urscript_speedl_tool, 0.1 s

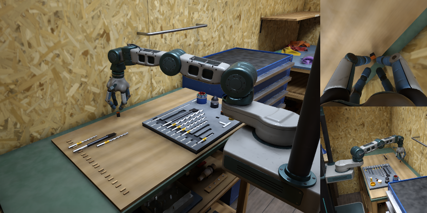R -231 494 1106, -11 99 7, -61 -12 78, 28, tips 0 -24 157, 24 0 157, 0 23 157, -23 0 157. Base. Camera 567, -1 42 91, 100 3 0

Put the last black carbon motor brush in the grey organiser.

speedl(in_tool([0.020, -0.026, 0.024, 0.02, -0.01, 0.62]), a=5)
rq_move(211)
set_thumb([0.000, 0.000, 0.000])
set_index([0.000, 0.000, 0.000])
set_middle([0.000, 0.000, 0.000])
set_ring([0.000, 0.000, 0.000])
set_base([0.000, 0.000, 0.00])
